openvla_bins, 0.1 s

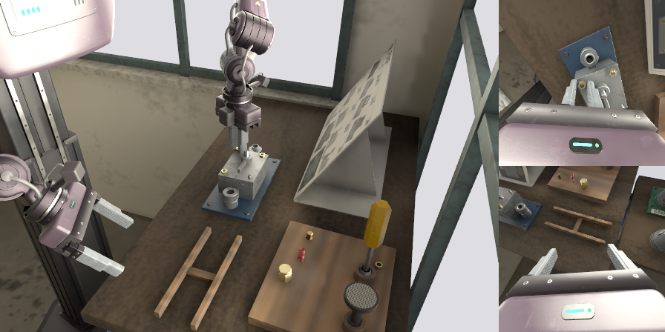R -221 133 703, 68 55 48, 9 59 -80, 98. L -27 -49 1012, 0 80 60, 67 44 -59, 20. Base. Camera 1463, 0 -80 -60

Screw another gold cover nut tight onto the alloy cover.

128 128 128 128 128 128 228 128 128 128 128 92 101 46 128 128 128
